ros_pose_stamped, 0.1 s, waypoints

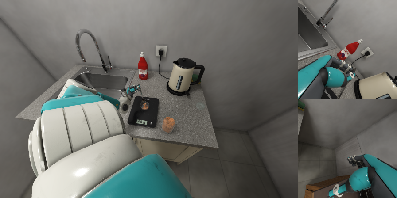R 358 -211 417, 0 0 -100, 100 -7 0, 63, tips 10 -8 81, 14 69 82, 3 70 83, -8 70 80, -19 69 68. L 271 440 159, 99 -8 13, -11 -96 26, 0, tips 11 -26 82, 14 -35 83, 3 -33 83, -8 -30 80, -17 -30 72. Head 54 49. Camera 66 64 542, 38 52 -76, 80 -59 0
right_pose: {position: {x: 0.3581, y: -0.2110, z: 0.4173}, orientation: {x: -0.730, y: -0.683, z: -0.002, w: 0.001}}
right_gripper: {position: 0.0634}
right_thumb: {thumb_x: 0.0098, thumb_y: -0.0076, thumb_z: 0.0813}
right_index: {index_x: 0.0139, index_y: 0.0694, index_z: 0.0821}
right_middle: {middle_x: 0.0026, middle_y: 0.0698, middle_z: 0.0827}
right_ring: {ring_x: -0.0083, ring_y: 0.0701, ring_z: 0.0803}
right_little: {little_x: -0.0186, little_y: 0.0686, little_z: 0.0676}
left_pose: {position: {x: 0.2709, y: 0.4404, z: 0.1589}, orientation: {x: 0.655, y: 0.061, z: 0.743, w: 0.127}}
left_gripper: {position: 0.0000}
left_thumb: {thumb_x: 0.0108, thumb_y: -0.0262, thumb_z: 0.0816}
left_index: {index_x: 0.0135, index_y: -0.0351, index_z: 0.0827}
left_middle: {middle_x: 0.0029, middle_y: -0.0332, middle_z: 0.0833}
left_ring: {ring_x: -0.0078, ring_y: -0.0299, ring_z: 0.0801}
left_little: {little_x: -0.0175, little_y: -0.0299, little_z: 0.0720}
head: {pan: 0.935, tilt: 0.862}

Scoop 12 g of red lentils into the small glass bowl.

right_pose: {position: {x: 0.3580, y: -0.2106, z: 0.4174}, orientation: {x: -0.730, y: -0.683, z: -0.002, w: 0.001}}
left_pose: {position: {x: 0.2678, y: 0.4188, z: 0.1674}, orientation: {x: 0.655, y: -0.013, z: 0.753, w: 0.063}}
left_thumb: {thumb_x: 0.0113, thumb_y: -0.0371, thumb_z: 0.0774}
left_index: {index_x: 0.0129, index_y: -0.0277, index_z: 0.0795}
left_middle: {middle_x: 0.0025, middle_y: -0.0294, middle_z: 0.0811}
left_ring: {ring_x: -0.0080, ring_y: -0.0275, ring_z: 0.0785}
left_little: {little_x: -0.0174, little_y: -0.0299, little_z: 0.0720}
head: {pan: 0.917, tilt: 0.863}
